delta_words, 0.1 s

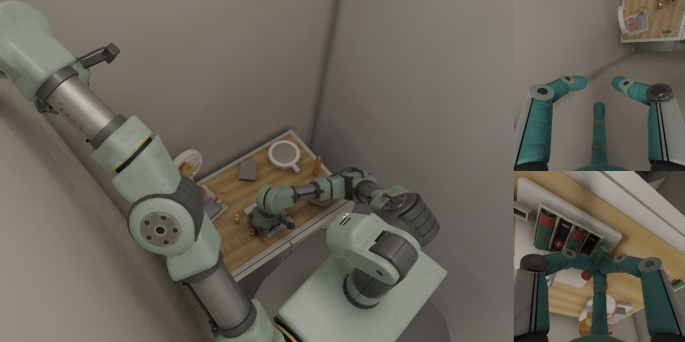R 0 1215 507, -12 99 4, -82 -7 -56, 8, tips 0 -20 133, 7 5 133, -7 5 133. L -323 494 453, -13 89 43, 84 34 -43, 40, tips 0 28 147, 24 -14 146, -24 -14 147. Base. Camera 1265, -1 86 52, 100 2 0

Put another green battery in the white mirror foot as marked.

R right 11 down 5 away 7 tipnear 3 tipright 7 close 8t500506497i494496496m505497495 L up 1 tipaway 0 open 1i500500500m500500500 B500500500
